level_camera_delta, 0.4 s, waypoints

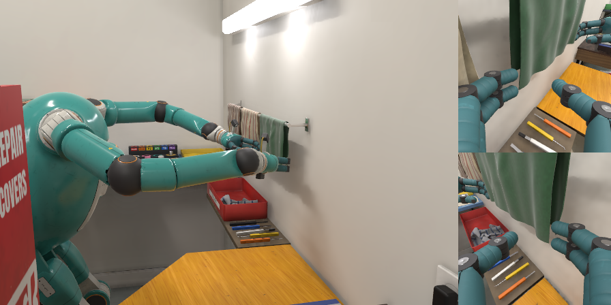R 139 276 1317, 42 21 89, 90 1 -43, 40, tips 0 -29 145, 12 28 147, -12 28 147. L 86 282 1566, 68 21 -70, -71 -1 -70, 40, tips 0 30 145, 12 -28 146, -12 -28 146. Base. Camera 1276, 0 18 98, 100 0 0

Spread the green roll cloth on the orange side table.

R501500501500500500501t500500500i500500500m500500500 L502500499t500500500i500500500m500500500
